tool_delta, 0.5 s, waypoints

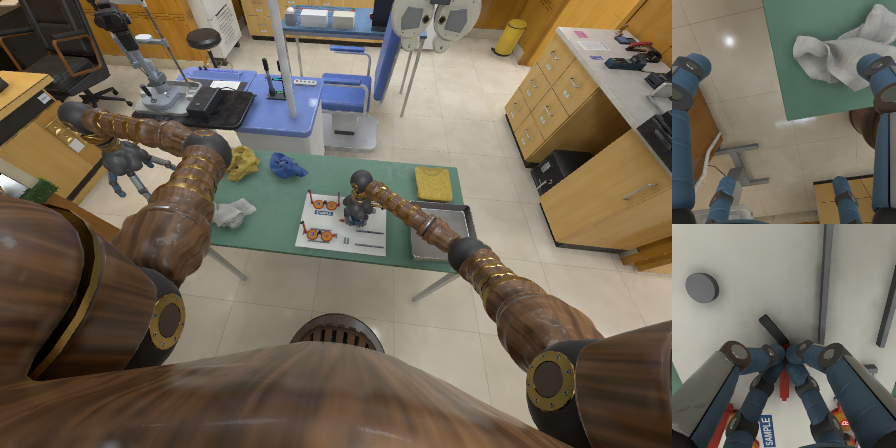R 93 911 528, 0 100 0, -82 0 -58, 8, tips 0 -13 179, 14 3 180, 2 15 179, -13 -2 179. L -713 685 564, 0 100 0, 89 0 46, 195, tips 0 110 179, 110 0 179, 0 -110 179, -110 0 179. Camera 946, 0 87 49, 100 0 0

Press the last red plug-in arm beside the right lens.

R501500483500500500492t500506497i489497494m498491495r509502495 L500500500
